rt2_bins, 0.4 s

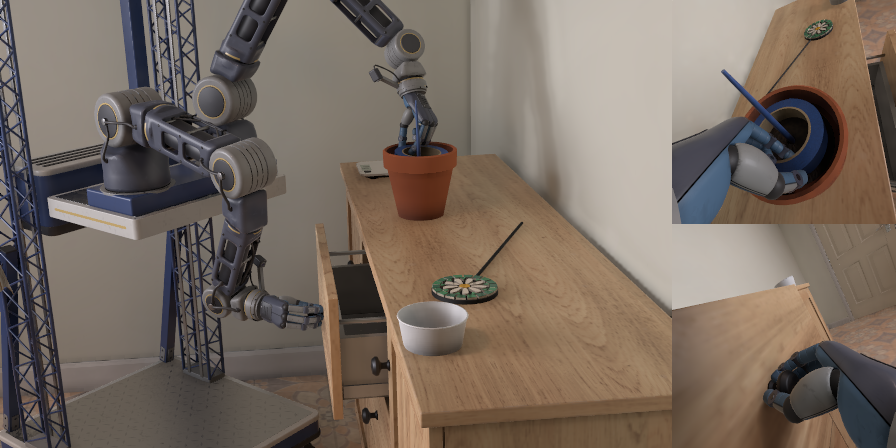R 644 -58 663, 70 70 -14, 71 -70 9, 8, tips 13 28 103, 18 49 103, 2 49 105, -10 47 102. L 655 240 937, -24 -26 -93, -97 5 24, 6, tips 13 -23 104, 13 -48 105, 5 -37 61, -8 -34 54. Camera 1847 -1333 1369, -64 71 -29, 75 66 -4

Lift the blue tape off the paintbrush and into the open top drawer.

0 85 86 129 128 128 128 255 128 128 128 128 128 128 128 128 128 128 128 128 127 128 174 128 118 130 255 128 124 127 129 133 126 128 128 126 128 128 126
